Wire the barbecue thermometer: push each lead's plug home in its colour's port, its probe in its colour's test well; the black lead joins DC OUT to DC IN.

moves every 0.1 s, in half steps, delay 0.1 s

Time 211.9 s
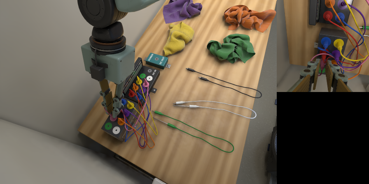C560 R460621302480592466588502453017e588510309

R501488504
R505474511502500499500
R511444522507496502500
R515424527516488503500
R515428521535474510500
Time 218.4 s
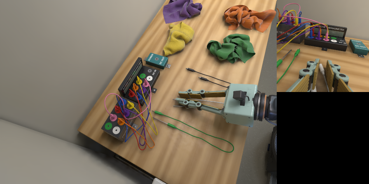C560 R528646321417541538542500591020e591494290

R500500500500500500480
hold
hold
hold
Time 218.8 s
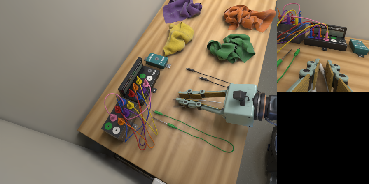C560 R528646321417541538542500591014e591494290

hold
hold
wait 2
R500490500
R500472500
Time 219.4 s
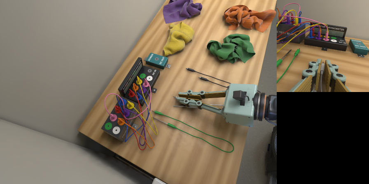C560 R528646321417541538542500591010e591494290

R500436500
R499406498497500499500
R497398499490508495500
R498406501481516491500
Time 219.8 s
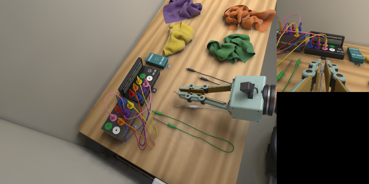C560 R528632321417542538542501591010e597482290

R493414504472522490500
R490420507465526488500
R484428509460530485500
R480434517459532483500
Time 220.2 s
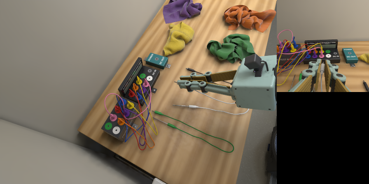C560 R526614322427555540557517581010e613456287

R474440523459530483500
R470454524462526487500
R473466521467520489500
R479476519475516493500
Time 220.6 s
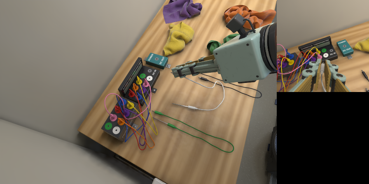C560 R521603327442573537575529560010e627439289

R483484518482514495500
R484488516484512497500
R485488513486510496500
R487490512489508497500
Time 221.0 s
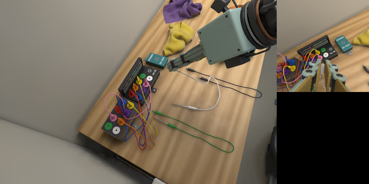C560 R517599330449580531581534547010e630437293

R488494510489508497500
R490494509491508499500
R490494509491508497500
R490494509491508497500
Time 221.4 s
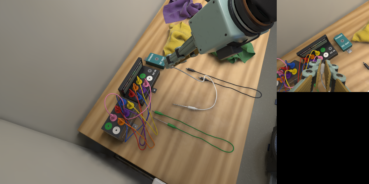C560 R515598332452583528585535540010e631437296

R490496509489508497500
R489496512489508497500
R489496512487508498500
R487498511486508496500
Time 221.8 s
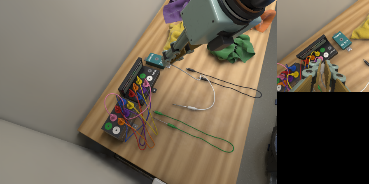C560 R512597335456587524588536532010e630438299

R485498513484510497500
R484498517482514495500
R480500523477516495500
R473500527472520492500
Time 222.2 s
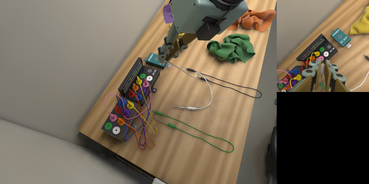C560 R509596338461591517592535519010e628441303

R465502536463526489500
R457502543453532485500
R452502548445538486500
R457504549439542486500
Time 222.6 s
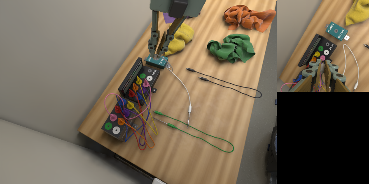C560 R502596346474596498596526490010e622451314

R465516542441542487500
R478546530449536491500
R491580518462526493500
R499602509479516498500
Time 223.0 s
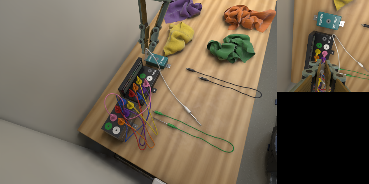C560 R495602353480593469590505458010e612474334

R501602504
R502576499
R504546499
R503532497
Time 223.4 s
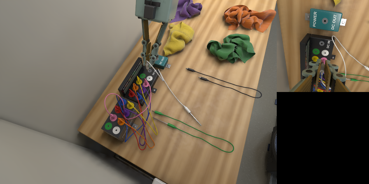C560 R495620354478590463588502453010e608487341

R501540491
R500552492
R501548496
R502528499
